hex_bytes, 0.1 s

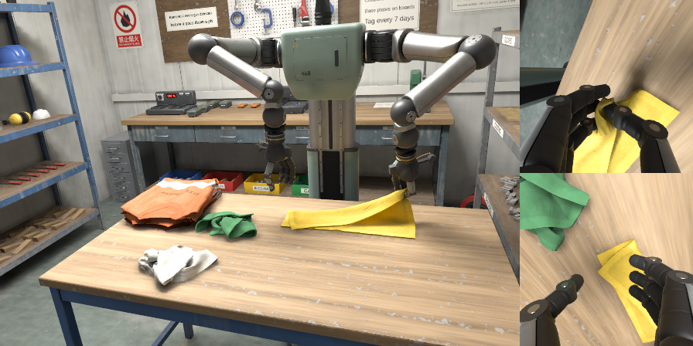R 27 494 1291, 0 100 0, 64 0 77, 60, tips 0 -40 145, 23 38 147, 0 38 146, -23 38 147. L 447 542 1235, 16 94 31, 9 30 -95, 2, tips 0 5 141, 23 -5 144, 0 -15 147, -23 -5 144. Base. Camera 1449, -3 33 94, 100 8 0

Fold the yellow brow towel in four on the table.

8008008008008008008548008008008008008008008008008008008007FC80F7FC87D836769FFF8007F4800800800800800800800800800800800800800
